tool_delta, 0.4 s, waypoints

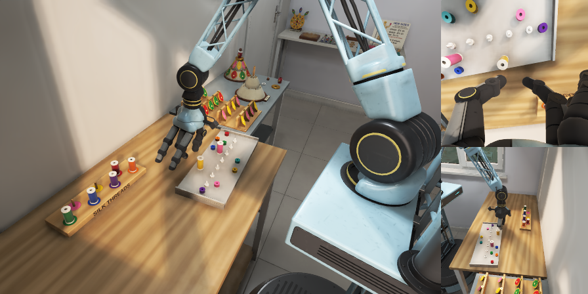R -70 606 821, -3 100 -3, -57 -4 -82, 32, tips 0 -29 176, 30 125 157, 0 27 178, -30 124 157. Camera 713, 4 58 81, 100 -6 0

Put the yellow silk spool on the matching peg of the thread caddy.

R525472511500501500501t500499500i500500500m500501500r500500500
